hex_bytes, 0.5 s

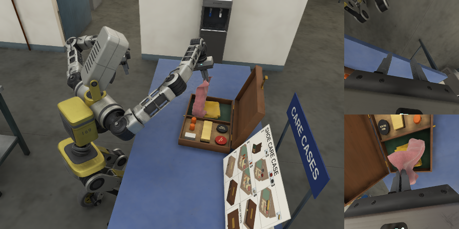R 212 803 1202, 32 94 -7, -92 33 20, 3. L -249 874 1387, 19 98 2, -10 0 100, 50. Base. Camera 1037, 2 66 75, 100 -3 0

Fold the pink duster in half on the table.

7FA5F0B9997B7F3802FFF8008008008008008008BE800800800
